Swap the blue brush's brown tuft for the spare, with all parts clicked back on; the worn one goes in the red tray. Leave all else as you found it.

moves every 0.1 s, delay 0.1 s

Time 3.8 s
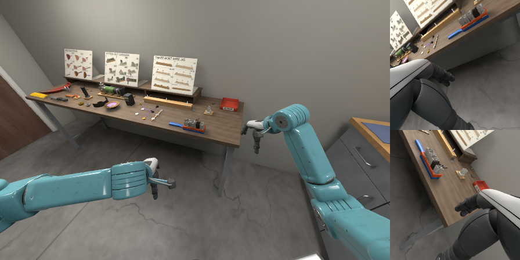C540 R562602354500600500480500598096t515488623i521606624m504606625e596596279 L465613313500600500520500402096t515512623i521394624m504394625e398569271 E489540

hold
E499509
E496530
E493551
E492557
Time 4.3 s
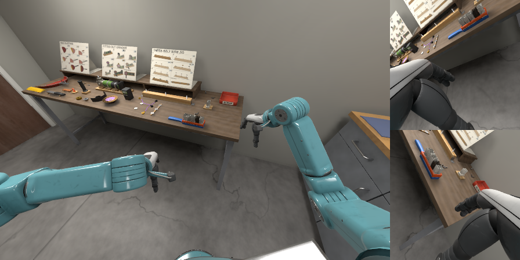C544 R561601355500600500479500598096t515488623i521606624m504606625e596595281 L464612313500600500521500402096t515512623i521394624m504394625e398568271 E488544

E494543
hold
hold
hold
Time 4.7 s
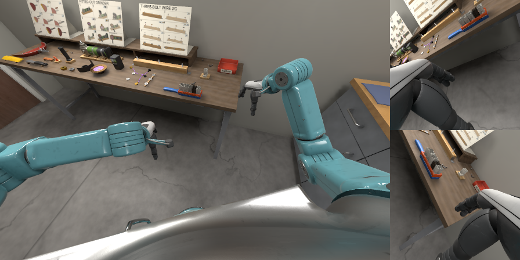C554 R558598359500600500477500597096t515488623i521606624m504606625e594591286 L462608315500600500524500403096t515512623i521394624m504394625e397564271 E487554

hold
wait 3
B504500499
B511499498
B520499497
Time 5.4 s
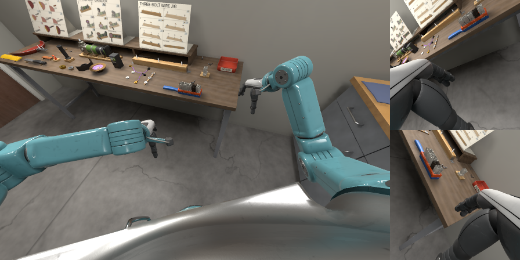C554 R558597359500600500477500597096t515488623i521606624m504606625e594591286 L462608315500600500524500403096t515512623i521394624m504394625e397564271 E487554

B529498497
B537498495
B544497494
B551497493
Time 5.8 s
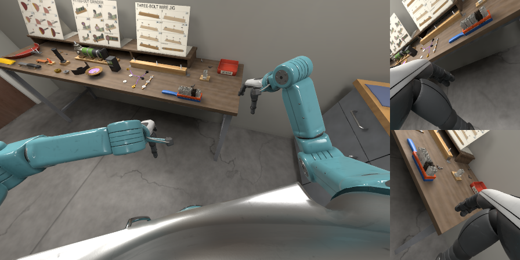C555 R558597359500600500477500597096t515488623i521606624m504606625e595591284 L462608315500600500524500403096t515512623i521394624m504394625e397564269 E487554

B557497492
B561496491
B564496491
B567496491
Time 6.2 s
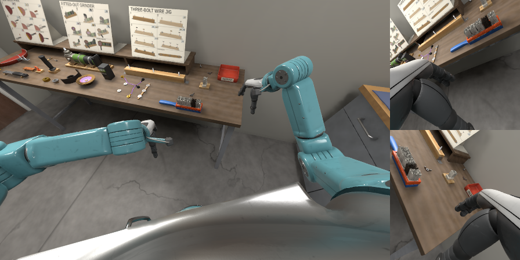C555 R558598359500600500477500597096t515488623i521606624m504606625e595591283 L462608315500600500524500403096t515512623i521394624m504394625e398564267 E487554

B569496491
B570496490
B569495490
B567495491
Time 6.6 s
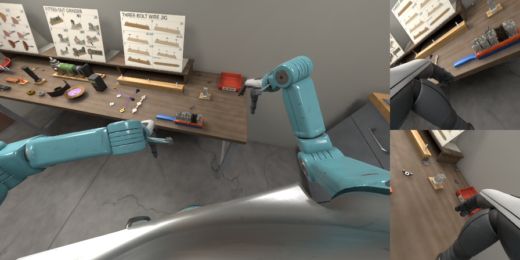C555 R558598359500600500477500597096t515488623i521606624m504606625e595591282 L462608315500600500524500403096t515512623i521394624m504394625e398564267 E487554

B564496491
B560497492
B555497492
B549497493
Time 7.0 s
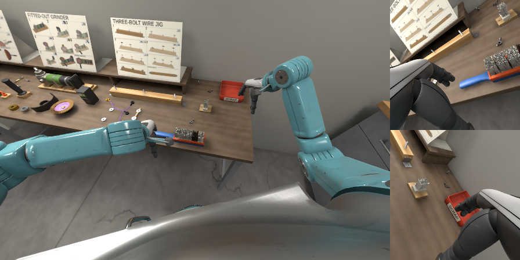C555 R558598359500600500477500597096t515488623i521606624m504606625e595591283 L462608315500600500524500403096t515512623i521394624m504394625e398564267 E487554

B543497494
B535498495
B527498496
B519499497
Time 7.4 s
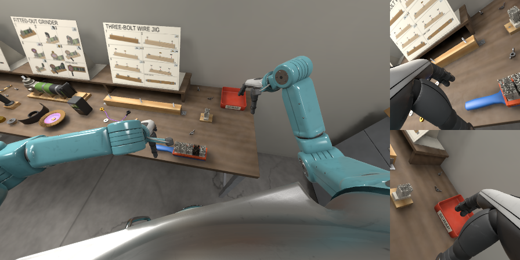C555 R558598359500600500477500597096t515488623i521606624m504606625e594591284 L462608315500600500524500403096t515512623i521394624m504394625e397564269 E487554

B511500499
hold
hold
hold
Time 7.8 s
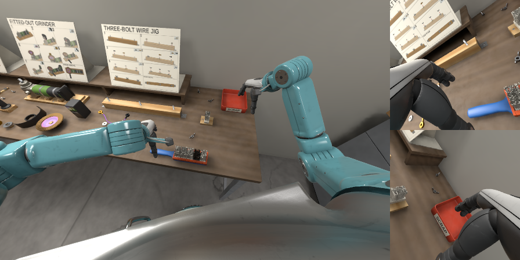C555 R558598359500600500477500597096t515488623i521606624m504606625e594591286 L462608315500600500524500403096t515512623i521394624m504394625e397564271 E487554

hold
hold
hold
hold
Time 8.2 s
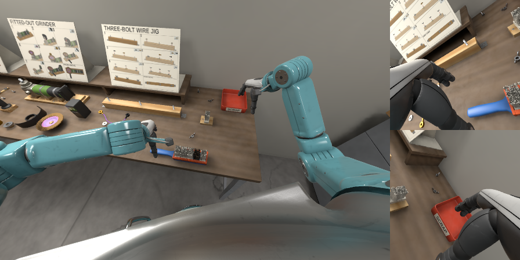C555 R558598359500600500477500597096t515488623i521606624m504606625e594591286 L462608315500600500524500403096t515512623i521394624m504394625e397564271 E487554

hold
Li499500500m500505500
Li497500500m500529496
Li496500500m501554477
Li495500500m502553460
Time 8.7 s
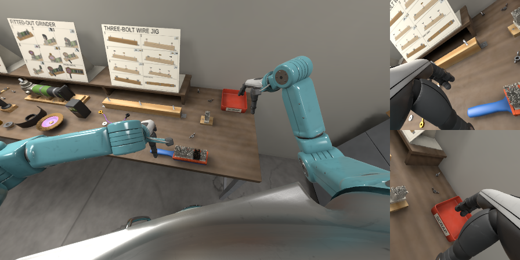C555 R558598359500600500477500597096t515488623i521606624m504606625e594591286 L462608315500600500524500403094t515512623i519394624m504412624e397564271 E487554

Lm501532455
hold
hold
hold
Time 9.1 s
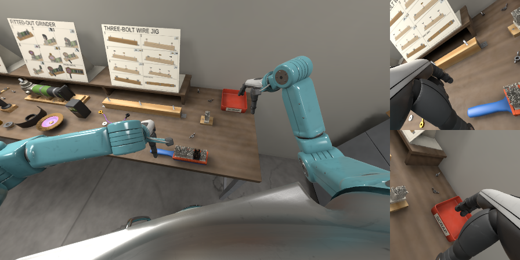C555 R558598359500600500477500597096t515488623i521606624m504606625e594591286 L462608315500600500524500403072t515512623i515395624m506456576e397564271 E487554

hold
R491503494500501500500t500503501i500497501m500497500 L501505501500503496500t500497501i500509502m501500499
R481507486500502500500t500508501i500492501m500491500 L501509502500505492500t500492502i500514502
R470511478500504500500t500512501i500489501m500488500 L500510503500506489500t500489501i500516501
